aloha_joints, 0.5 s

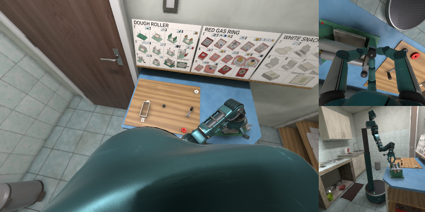R joints 73 25 88 -30 -86 -135, 169 -471 117, 0 0 -100, 55 84 0, 24, tips 0 -21 152, 18 10 151, -18 10 152. Torso joints 756. Base. Camera 91 -22 812, 45 -16 -88, -34 -94 0
[1.271, 0.442, 1.535, -0.518, -1.500, -2.357, 0.17, 0.000, -0.021, 0.152, 0.018, 0.010, 0.151, -0.018, 0.010, 0.152, 0.756, 0.000, 0.000, 0.000]

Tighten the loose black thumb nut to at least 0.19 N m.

[1.350, 0.380, 1.637, -0.151, -1.334, -2.933, 0.18, 0.000, -0.022, 0.152, 0.019, 0.011, 0.152, -0.020, 0.011, 0.152, 0.756, 0.000, 0.000, 0.000]
